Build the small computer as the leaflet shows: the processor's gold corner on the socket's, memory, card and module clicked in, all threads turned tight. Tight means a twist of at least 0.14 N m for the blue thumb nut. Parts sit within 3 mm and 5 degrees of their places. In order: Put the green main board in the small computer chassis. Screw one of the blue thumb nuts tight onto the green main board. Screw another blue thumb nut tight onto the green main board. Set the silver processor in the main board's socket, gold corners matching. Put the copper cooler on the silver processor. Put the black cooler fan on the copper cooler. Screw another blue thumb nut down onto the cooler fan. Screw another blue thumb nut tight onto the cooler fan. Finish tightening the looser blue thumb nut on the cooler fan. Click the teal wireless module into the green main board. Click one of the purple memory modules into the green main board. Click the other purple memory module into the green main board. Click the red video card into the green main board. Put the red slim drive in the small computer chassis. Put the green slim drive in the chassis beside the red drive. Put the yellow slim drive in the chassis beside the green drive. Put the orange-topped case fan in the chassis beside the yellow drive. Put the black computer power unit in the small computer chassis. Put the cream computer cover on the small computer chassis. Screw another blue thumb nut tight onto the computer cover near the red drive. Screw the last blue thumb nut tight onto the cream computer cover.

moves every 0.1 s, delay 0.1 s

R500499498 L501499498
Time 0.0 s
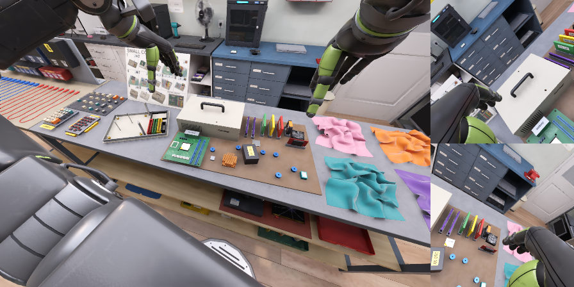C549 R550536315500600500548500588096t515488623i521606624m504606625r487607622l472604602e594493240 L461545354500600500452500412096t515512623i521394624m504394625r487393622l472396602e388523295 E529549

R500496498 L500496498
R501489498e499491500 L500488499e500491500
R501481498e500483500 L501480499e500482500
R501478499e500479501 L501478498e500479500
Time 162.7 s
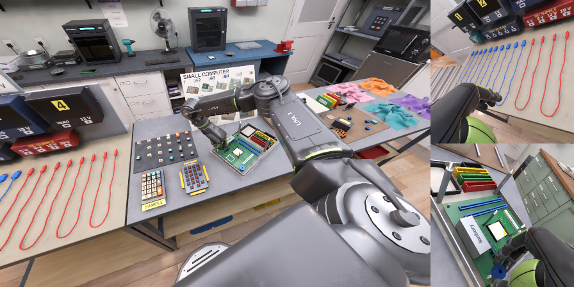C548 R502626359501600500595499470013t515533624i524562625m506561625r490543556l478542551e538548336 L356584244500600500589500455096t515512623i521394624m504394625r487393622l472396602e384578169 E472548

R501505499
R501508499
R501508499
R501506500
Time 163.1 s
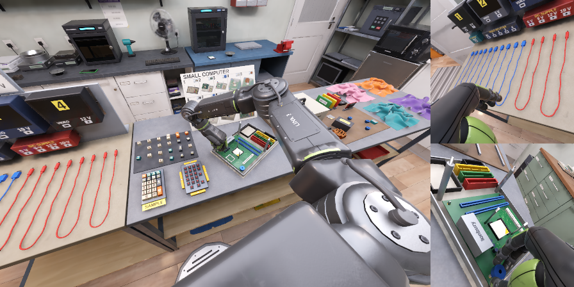C548 R502629359501600500595499470013t515533624i524562625m506561625r490543556l478542551e537550336 L356584244500600500589500455096t515512623i521394624m504394625r487393622l472396602e384578169 E472548

R501504500
R501503499
hold
Rt501512496
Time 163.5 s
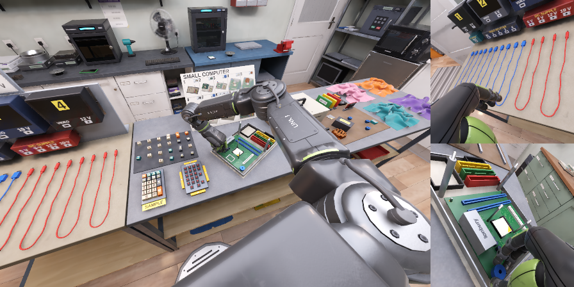C548 R502631359501600500595499470013t515533624i524562625m506561625r490543556l478542551e537551336 L356584244500600500589500455096t515512623i521394624m504394625r487393622l472396602e384578169 E472548

Rt502514496i498493498m500495498
Rt502516495i498492497m500494498
R502500499500507501500
R502500499500518501500
R502500500500530500500t501515495
R502500500500540500500
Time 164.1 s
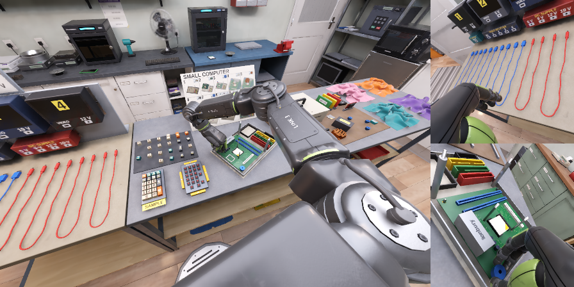C548 R502631359500600500588500452013t515533624i523561625m506560625r490543556l478542551e537553336 L356584244500600500589500455096t515512623i521394624m504394625r487393622l472396602e384578169 E472548

R502500500500545500500
R502500500500546500500
R502500499500547501500
R502500499500547501500
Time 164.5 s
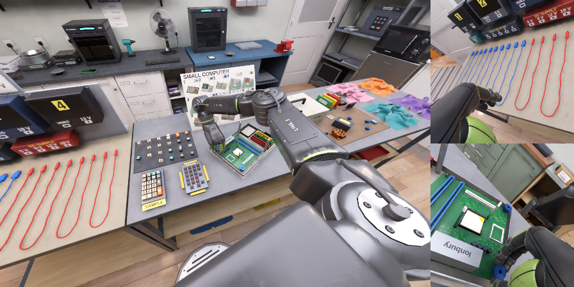C548 R502631359501600500538499408013t515533624i523561625m506560625r490543556l478542551e542557336 L356584243501600500589500455096t515512623i521394624m504394625r487393622l472396602e384578169 E472548

R502500500500547500500
R502500500500546500500e536499497
R502500499501547501500
R503499499501547501500
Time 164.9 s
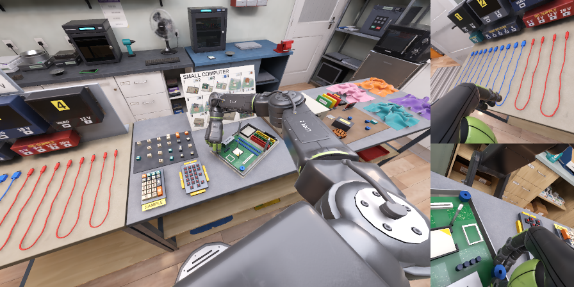C548 R502631359501600500468500405013t515533624i523561625m506560625r490543556l478542551e557557335 L356584243501600500589500455096t515512623i521394624m504394625r487393622l472396602e384578169 E472548

R503499499500546501500
R502500499500547500500
R502499499500544500500
R502499499500538501500e530490488
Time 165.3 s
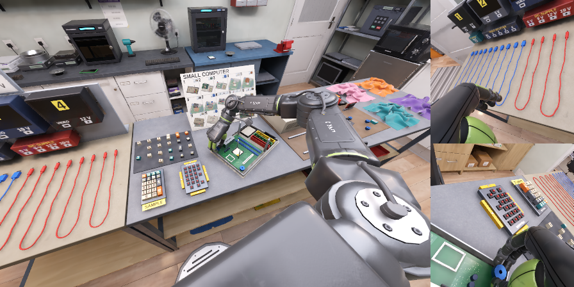C548 R502631359502600499414501449013t514533624i523561625m506561625r490543556l478542551e576555330 L356584244501600500589500455096t515512623i521394624m504394625r487393622l472396602e384578169 E472548

R502499499501527501500
R502499499501512501500
hold
R501499500500500500500
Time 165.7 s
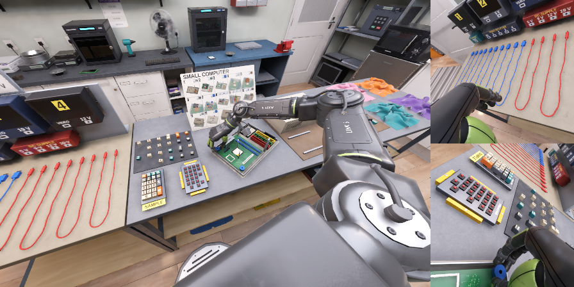C548 R502631359500600499402500478013t514533624i523561625m506561625r490543556l478542551e581553328 L356584244500600500589500455096t515512623i521394624m504394625r487393622l472396602e384578169 E472548

Rt503513497i499494499
Rt503510497i499495499m500495498
Rt501505499i499497499m500497499
R500499499500499500500t499500500i500499499m500499500
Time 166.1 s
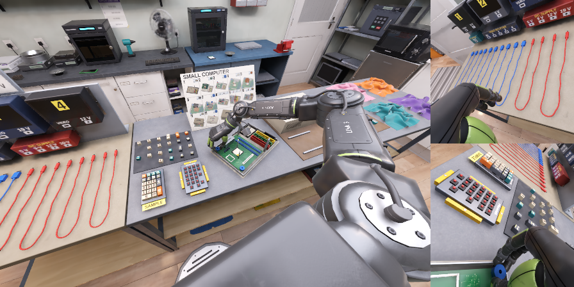C548 R502631359501600499402500478013t515533624i523562625m506561625r490543556l478542551e581553328 L356584244500600500589500455096t515512623i521394624m504394625r487393622l472396602e384578169 E472548

R500499499500493500500t499498500i500501500m500502500
R499499498500482500500t499496500i500504500m500504500
R499500498500470500500t499496500i500504500m500505500
R500499498501460500500i500502500
